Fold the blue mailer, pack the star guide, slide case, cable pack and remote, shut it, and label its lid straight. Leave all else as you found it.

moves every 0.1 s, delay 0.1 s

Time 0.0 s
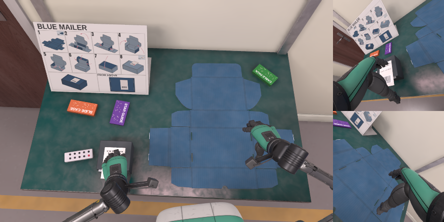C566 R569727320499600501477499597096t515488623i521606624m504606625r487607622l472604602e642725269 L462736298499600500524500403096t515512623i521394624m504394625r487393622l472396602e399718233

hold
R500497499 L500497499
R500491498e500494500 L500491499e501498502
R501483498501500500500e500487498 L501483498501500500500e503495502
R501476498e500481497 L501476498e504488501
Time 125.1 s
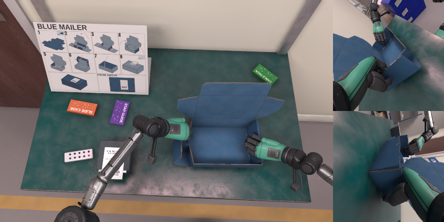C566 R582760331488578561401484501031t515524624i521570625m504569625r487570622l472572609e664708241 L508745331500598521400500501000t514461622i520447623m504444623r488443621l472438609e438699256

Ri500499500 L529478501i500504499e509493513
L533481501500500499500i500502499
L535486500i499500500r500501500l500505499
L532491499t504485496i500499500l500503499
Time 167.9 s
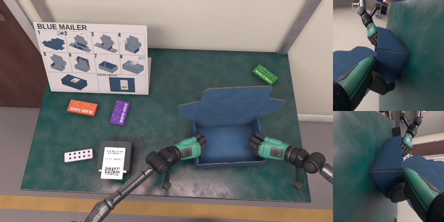C566 R585759333488575565401486498007t511536623i522557625m505559625r487561622l472564610e664709240 L523761330514577563401516502030t515476625i521431625m504430625r487430622l472428610e435708245

R503520501t503493500i500506500m500506500r500505500l500505500
R503520501t503488500i500510500m500510500r500509500l500508500
Rt502490501i499509501m500507501r500506500l500506500
Ri499506501
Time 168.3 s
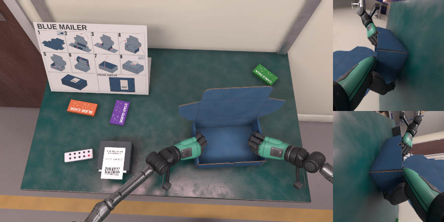C566 R585760333488576564401486499023t514528624i522565625m505567625r487568622l472570610e664709240 L523761330513577563401515502030t515476625i520430625m504430625r487430622l472428610e435708245

hold
Li501500500
Ri500501500m500501500
R502520501
R502521501 Li500501500
R502522500
R502521500 L499512501
R502515500 L499507501
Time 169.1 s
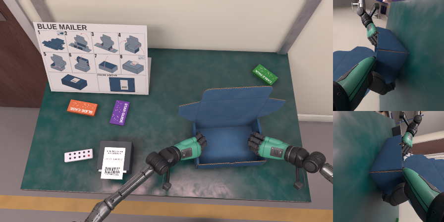C566 R585760333489576564401486500031t515524625i521569626m504570626r487570622l472572610e664709241 L523761330513576563401515502030t515476625i521431625m504430625r487430622l472428610e435708245

R502507500e503499496 L499501501
R501499500 L500495501
R501492500 L500490501
R500492500 L500490500
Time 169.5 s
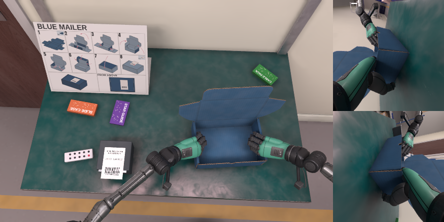C566 R586759333489576564401487499031t515524625i521569626m504570626r487570622l472572610e665707241 L523760330512576563401514502030t515476625i521431625m504430625r487430622l472428610e434708245

hold
R500499499
L500501500
hold
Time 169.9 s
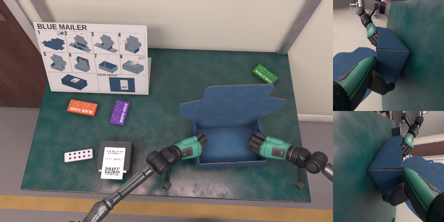C566 R586757333488574566401487497031t515524625i521569626m504570626r487570622l472572610e666707240 L522758330512575565401513502030t515476625i521431625m504430625r487430622l472428610e434707244

Rt500497500i500503500m500503500r500503500l500502500 Lt500503500i499497500m500497500r500497500l500497500
R500502499t500492500i500508500m500508500r500509500l500508500 Lt500509500i499490500m500491500r500491500l500491500
R500503499t500487500i500514500m500513500r500512500l501510500 Lt500514500i499482499m500486500r500488500l500487500
R500504500t500485500i500515500m500514500r500513500l500514499 Lt500515500i500479499m500486500r500487500l501488500
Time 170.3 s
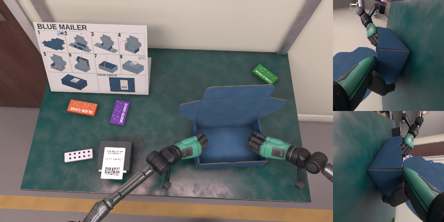C566 R585757333488574567401487497036t515521625i521572626m504573626r487573622l472575610e666707240 L522758330512575565401513503036t515479625i521427626m504427625r487427622l472425610e434707244

R500504500r500510500 Li500483498r500490500
Li501497500
Rl500502500 Li501504501l500497499
R500502500 Li500506501
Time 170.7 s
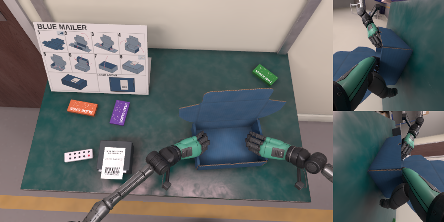C566 R586758333488574567401486497065t514507625i521587626m504586626r487587622l472589609e666708239 L522758330512575565401514503067t515493625i521408624m504413625r487413622l473413610e433707244

hold
Li500502500
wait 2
R500501500
R500497500
R500492499
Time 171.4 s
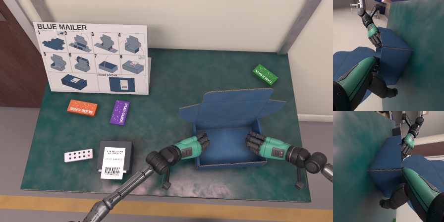C566 R586758333488574566401486497066t514506625i521587626m504586626r487587622l472589609e666708240 L522758330512575565401514503065t515494625i521413625m504413625r487412622l473410609e434707244

R500488500 L500500500
R500488500
R500492500
hold
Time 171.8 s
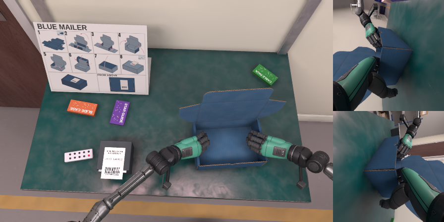C566 R586755333487574567401486497066t514506625i521587626m504586626r487587622l472589609e666706239 L523758330512575565401514503065t515494625i521413625m504413625r487412622l473410609e434707244

hold
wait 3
L501499500
R500499500
hold
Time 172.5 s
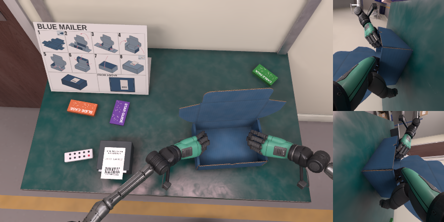C566 R586754333487574567401486497066t514506625i521587626m504586626r487587622l472589609e666706239 L523758330512575565401514503065t515494625i521413625m504413625r487412622l473410609e434707244

hold
hold
R499485500 L501490499
R497469500 L502479499
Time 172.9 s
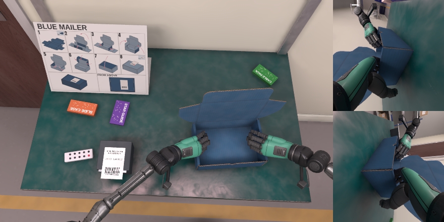C566 R586753333487574566401486497066t514506625i521587626m504586626r487587622l472589609e666706239 L523758330512575565401514503065t515494625i521413625m504413625r487412622l473410609e434707244

R496454500 L502470500
R497451497499500500500 L502467499
R505463486492501503500 L503461500
R514480472483501506500 L501461498497500500500t500503500i500497500m500497500r500497500
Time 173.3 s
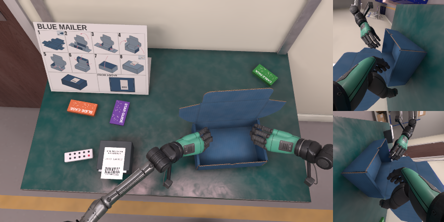C566 R584736332487574566401486497066t514506625i521587626m504586626r487587622l472589609e668701240 L523745330512575565401514503065t515494625i521413625m504413625r487412622l473410609e433704245

R523491459475501509500 L489473491487499501500t500505500i500495500m500495500r500495500l500498500
R527492452470501511500 L475488483477498503500i500495500m500495500
R527492450469502511500 L466497479470498504500l500498499
R525493452470502511500 L463499478466498505500l500498499e497486501
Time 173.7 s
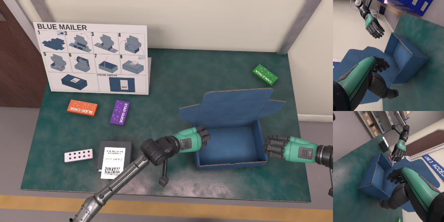C566 R593732314477590537404474506066t514506625i521587626m504587626r487587622l472589609e674693231 L517737325509587548401511499074t515498625i521409625m504409625r487408622l473408608e431698245

R521494460475501509500 L461498479465498505500
R517496470480501507500 L460496481467496504500l500500501
R510499483488500504500 L455494482477487502500
L451491484489477500500l500499500
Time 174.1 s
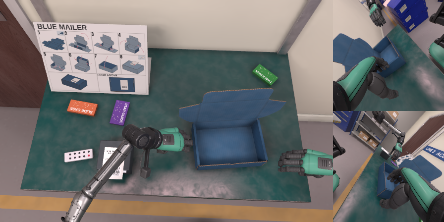C566 R600730298467594509407466517066t515506625i521587626m504587626r487587622l472589609e677684220 L501736316501600505400502491075t515499625i521408625m504408625r487408622l472407608e430694245

L455490486496475500500
L465490490499479500500
L481493496500488500500
R501500501 L493498500
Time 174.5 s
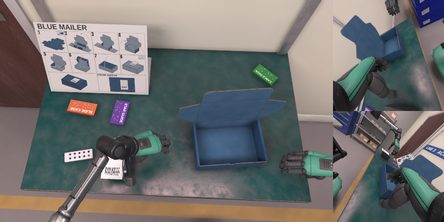C566 R601730297467594507408466517066t514506625i521587626m504587626r487587622l472589609e677684220 L484732311500600500408500460076t515499625i521408625m504408625r487408622l472406607e423686231

hold
hold
hold
B505502499
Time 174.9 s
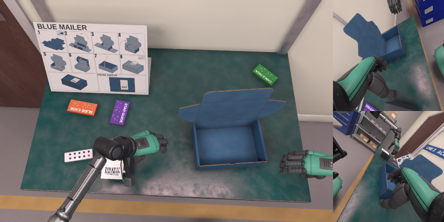C566 R601730298467594507408466517066t514506625i521587626m504587626r487587622l472589609e677684220 L484732311500600500409500459076t515499625i521408625m504408625r487408622l472406607e422685229

B514506498
B524511496
B532514496
B536516495
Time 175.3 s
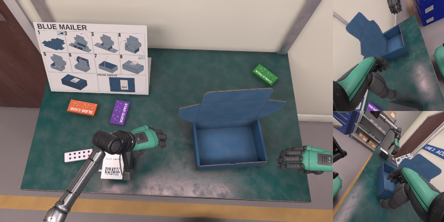C566 R599730303467594507408466518066t515506625i521587626m504587626r487587622l472589609e675684224 L482732317500600500408500460076t515499625i521408625m504408625r487408622l472406607e421685235

B536516495
B533515495
B526511496
B517507497
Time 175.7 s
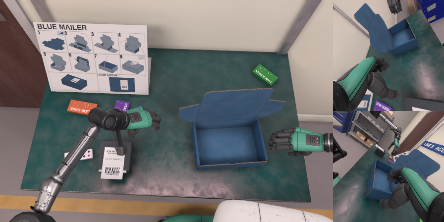C566 R594730318467594507408466519066t514506625i521587626m504587626r487587622l472589609e669684237 L477732333500600500408500461076t515499625i521408625m504408625r487408622l472406607e415685251

hold
hold
hold
hold
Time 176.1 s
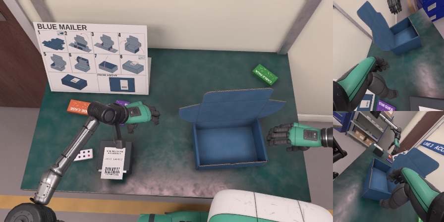C566 R594730320467594507408466520066t514506625i521587626m504587626r487587622l472589609e668684240 L477732336500600500408500462076t515499625i521408625m504408625r487408622l472406607e414685256

hold
L499501503500498500500l500501500
L494502506500487499500t500499500
L489503509500474498500
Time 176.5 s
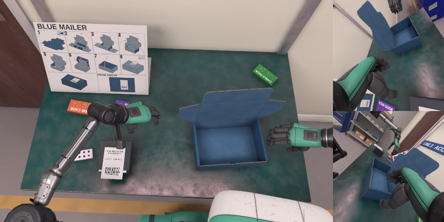C566 R593730320467594507408466520066t514506625i521587626m504587626r487587622l472589609e668684240 L477732336500600500408500461076t515499625i521408625m504408625r487408622l473406608e414685256

L486505512500467498500
L486505513500465498500
L486505514500465498500l499496499
L487505514500466498500
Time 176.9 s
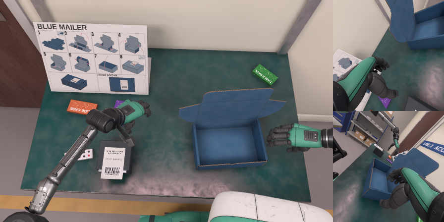C566 R593730320467594507408466520066t514506625i521587626m504587626r487587622l472589609e668684240 L471734342503600501436502423075t515498625i521408625m504408625r487408622l473410609e412682251

L487505513500466498500
L486505513500466498500
L486505513500465498500
L487506514500465498500
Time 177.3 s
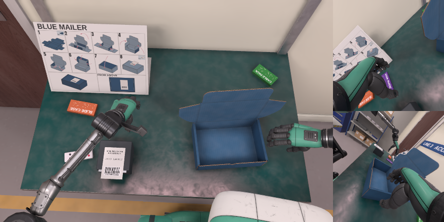C566 R594730320467594507408466520066t514506625i521587626m504587626r487587622l472589609e668684240 L466736348504600503479504402075t515498625i521408625m504408625r487408622l473407608e412682250

L487506514500465498500
L486506514500466498500
L486505514499466498500
L486505514499465498500
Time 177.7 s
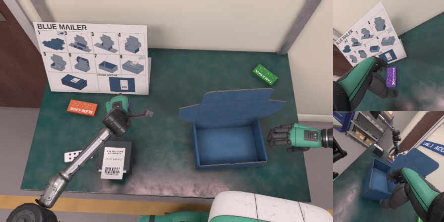C566 R594730320467594507408466520066t514506625i521587626m504587626r487587622l472589609e668684240 L460739354505600506527504404075t515498625i521408625m504408625r487408622l473407608e414686256

L486505514500465499500e511514526
L486505514500465499500
L486506514500465498500
L487507512499465498500
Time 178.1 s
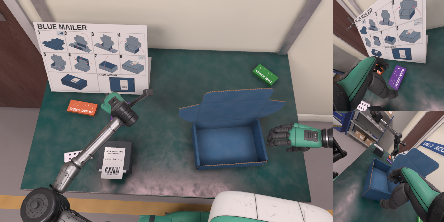C566 R594730320467594508408466520066t514506625i521587626m504587626r487587622l472589609e668684240 L455741359505600508570503428075t515498625i521408625m504408625r487408622l473407608e418692266

L489508511499466498500
L490510510499467499500
L490519510500474499500
L490527510500483500500
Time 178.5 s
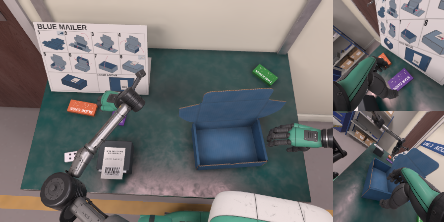C566 R594730320467594507408466520066t514506625i521587626m504587626r487587622l472589609e668684240 L450745364503600509595500468075t515498625i521408625m504408625r487408622l473407608e426699277

L493532506500492500500
L497529502e504507502
L499518500
hold
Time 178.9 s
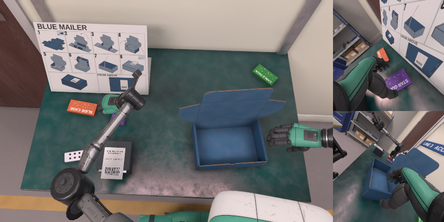C566 R593730320467594507408466520066t514506625i521587626m504587626r487587622l472589609e668684240 L447757366502600510598500478075t515498625i521408625m504408625r487408622l473407608e430703280

hold
hold
hold
L501510500500499500500
L502521500500498500500
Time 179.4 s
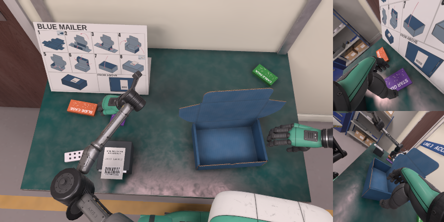C566 R594730320467594507408466520066t514506625i521587626m504587626r487587622l472589609e668684240 L447757366502599510598500478075t515498625i521408625m504408625r487408622l473407608e430704280

L502524499
L501518500
L500510500
hold
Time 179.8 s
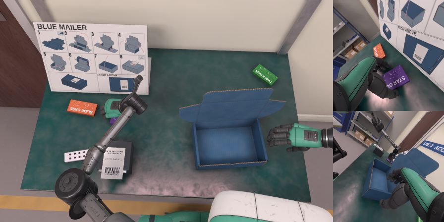C566 R594730320467594507408466520066t514506625i521587626m504587626r487587622l472589609e668684240 L448765366502599510598500480075t515498625i521408625m504408625r487408622l473407608e432707281

Lm500500501
Lt500498500i500503500m500503501r500502500l500503501
Lt500496500i500506500m500506501r500504500l500505501
Lt500496500r500504500l500505501
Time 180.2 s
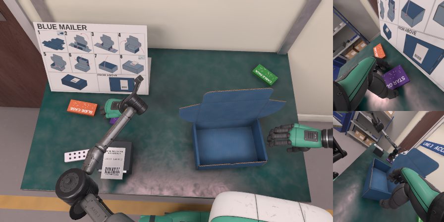C566 R594730320467594507408466520066t514506625i521587626m504587626r487587622l472589609e668684240 L448765366501599510598501480073t515497625i521410625m504409625r487408622l473410609e432707281

Lt500496500i500506500r500504500l500503500
Lt500496500i500505500r500505500l499500499
Lt500496500i500505500m499505501r500505500l499498499
Lt500496500i500505500m499500501r500505500l499497498
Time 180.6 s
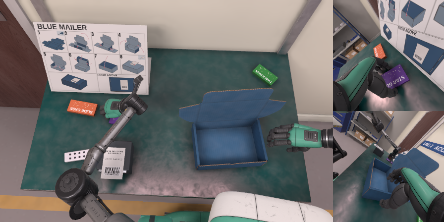C566 R594730320467594507408466520066t514506625i521587626m504587626r487587622l472589609e668684240 L448765366501599510598501480064t515493625i521417625m504410625r487414622l474418611e432707281

Lt500496500i500505500r500505500l499496498
Lt499500500i500501500r500503500l499493498
Lt500494500i500503500m500503501l499492498
Lt501487499i500506499m500505500
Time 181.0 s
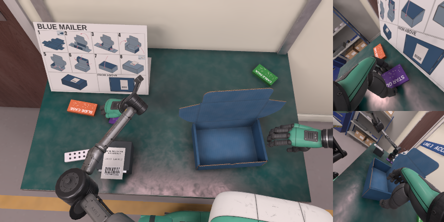C566 R594730320467594508408466520066t514506625i521587626m504587626r487587622l472589609e668684240 L448765366501599510598501480062t515491625i521419625m504409625r488419622l473416611e432707281

Lt501482498i500508499m500507500
Li500509499r500503499
L501500499t501483498i499511499m500508500
L501495499i499512499m500509500
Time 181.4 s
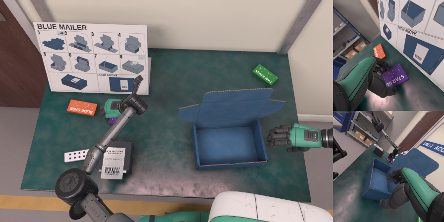C566 R594730320467594507408466520066t514506625i521587626m504587626r487587622l472589609e668684240 L448765366501599510598501480059t515488624i521419625m504410624r487418622l472410609e432707281

L501488500m500506500
L500480500
L501477499
L500479499
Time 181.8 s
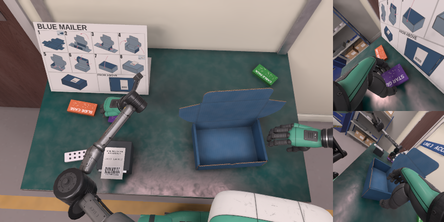C566 R594730320467594507408466520066t514506625i521587626m504587626r487587622l472589609e668684240 L448760366502599510598500480055t516488624i521419625m504417625r487419621l472410609e431706281

L500487500
hold
L500499500
hold
hold
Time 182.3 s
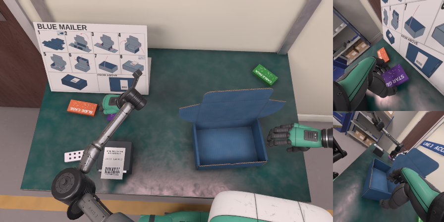C566 R594730320467594507408466520066t514506625i521587626m504587626r487587622l472589609e668684240 L448756366502599510598500480055t516488624i521419625m504417625r487419621l472410609e431704281

hold
R512499508499504497500 L500486499500513501500
R526499517497508494500 L501472499500525501500e481481483
R538499525496512491500 L503465496501532502500e476476477
R544499529495514490500 L506469494501533502500
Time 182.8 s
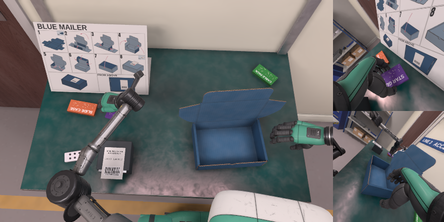C566 R598730323471595507408470525066t514506625i521587626m504587626r487587622l472589609e668683240 L448750366503600510593501464055t516488624i521419625m504417625r487419621l472410609e427701278

R548500533495516488500 L510476490500534502500
R550499535495516488500 L513480488500534501500
R546500532495515488500 L517486484500533501500
R541500527496513490500 L520491480500533501500
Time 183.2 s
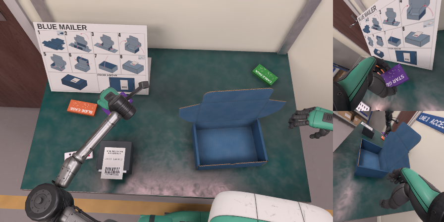C566 R618730336486599505412486546066t514506625i521587626m504587626r487587622l472589609e667686245 L452740363504600508566503425055t516488624i521419625m504417625r487419621l472410609e419693267

R533499522497511491500 L523495477500533501500
R525500517497508493500 L525498475501533502500
R514499510499505496500 L526500474501533502500t499484498
R505500504500502498500 L526500474500533501500
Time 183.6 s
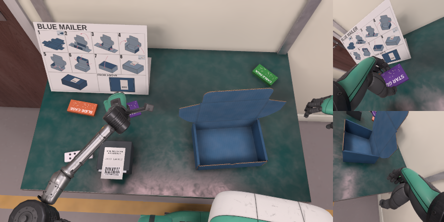C566 R633730345498600500420499560066t514506625i521587626m504587626r487587622l472589609e665689251 L461737354505600506525505403055t516488624i521419625m504417625r487419621l472410609e414687257

L526500474500533501500
L527499474500533501500
L527500474500533501500
L527500474500533502500
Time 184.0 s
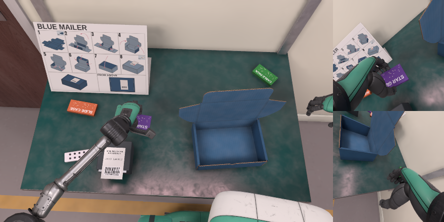C566 R634730346500600500421500561066t514506625i521587626m504587626r487587622l472589609e665690252 L472737343505600504478505402055t514488624i521419625m504417625r487418621l472410609e412681249

L526501474500533502500
L526501475500533502500
L527500475499533501500
L527500475499533501500t501484498i500512499r500503500
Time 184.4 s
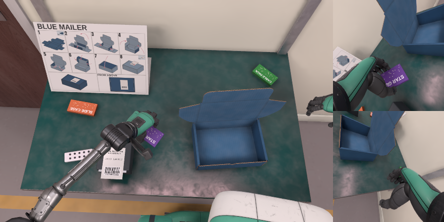C566 R634730346500600500421500561066t514506625i521587626m504587626r487587622l472589609e665689252 L482737332503600502437504423055t514488624i521419625m504417625r487418621l472410609e412680247

L527500476500533502500
L528501477500533502500
L529500480499534502500
L531500484499532502500e510519532
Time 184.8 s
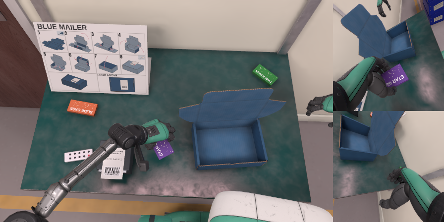C566 R634730346500600500421500561066t514506625i521587626m504587626r487587622l472589609e665689252 L493737322501600501409502459055t515488624i521419625m504417625r487418621l472410609e413684252

L541499489498523501500e515521539
L553499494497513500500e522524546
L561499502496505500500e531527552
L564499510496502500500e539524555
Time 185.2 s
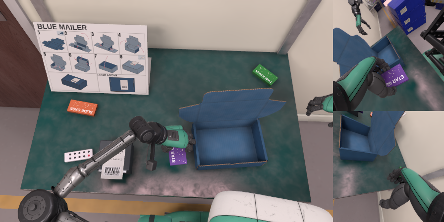C566 R634730346500600500421500561066t514506625i521587626m504587626r487587622l472589609e665690252 L509737317500600498400500492055t515488624i521419625m504417625r487418621l472410609e419693267

L565498514496500500500
L564500515497500499500
L562508515497499499500t502484498
L556520514497499499500
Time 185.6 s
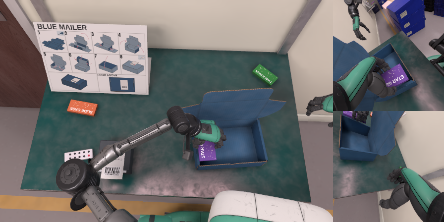C566 R634730346500600500421500561066t514506625i521587626m504587626r487587622l472589609e665690252 L535737321500600492400500494055t515488624i521419625m504417625r487418621l472410609e437701289

L541537510
L524548507
L511549504e511516497
L504543503
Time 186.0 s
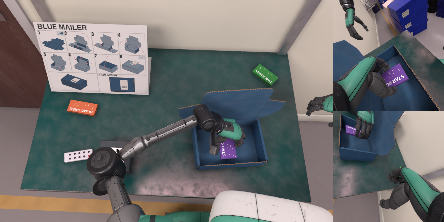C566 R634730346500600500421500561066t514506625i521587626m504587626r487587622l472589609e665690252 L553749325500599489400500494055t516488624i521419625m504417625r487418621l472410609e452709297

L501532502
L500524501t501488499i500510499
L500512501t500496500i500503500r500501500
Lt500501500i500499500m500499500r500499500
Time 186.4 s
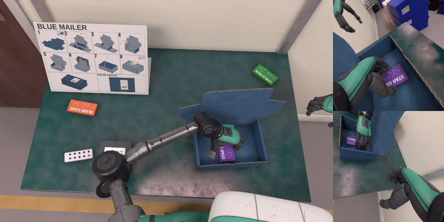C566 R634730346500600500421500561066t514506625i521587626m504587626r487587622l472589609e665689252 L555763326501599489400500493055t516488624i521419625m504417625r487419621l472410609e455713295

L499502500500500501500t500501500i500498500m500498500r500498500l500499499
Lt500502500i500498500m500497500r500497500l500498499
Lt500502500i500498500m500496501r500497500l500497499
Lt500507500i500494500m500492501r500494500l499493498
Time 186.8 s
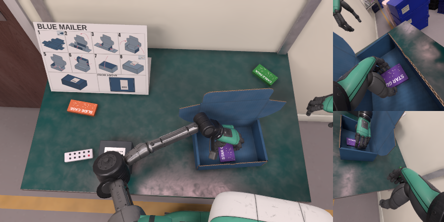C566 R634730346500600500421500561066t514506625i521587626m504587626r487587622l472589609e665689252 L555764326501599490400500493058t516489624i521417625m504417624r487417621l473411609e455713295

Lt500510500i500493500m500488501r500493500l499493497
Lt499509500m500487501
Lt499503500m499487501l500498499
Lm499489501l500499500
